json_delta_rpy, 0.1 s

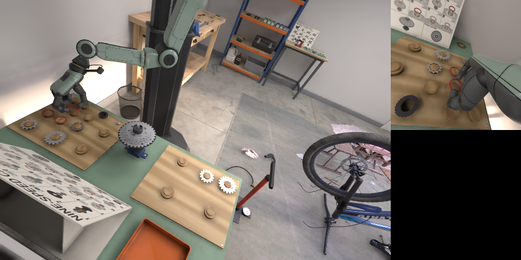R 175 -518 24, 19 7 -98, 44 -90 2, 19, tips 23 29 129, 23 82 131, 8 53 81, -13 50 73. Base. Camera 900 -448 637, -56 48 -68, 43 87 26

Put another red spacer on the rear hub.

{"arm": {"position": {"x": 0.0, "y": 0.0, "z": 0.6}, "grip": 0.14}}
